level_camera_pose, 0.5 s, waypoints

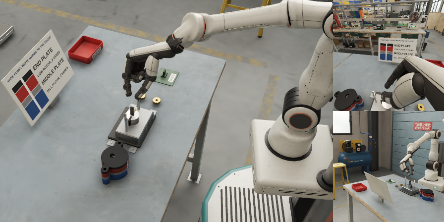R -68 924 960, -25 82 -52, -90 -1 43, 1, tips 21 50 177, 23 82 178, 9 62 105, -14 57 93, -30 55 85. Base. Camera 1097, 3 72 69, 100 -4 0
R483731490475582448410499543001t500500500i500500500m500500500r500500500l500500500 B500500500

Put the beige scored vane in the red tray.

R485736500468570437411500545000t500503501i500499500m500499500r500500501l500501500
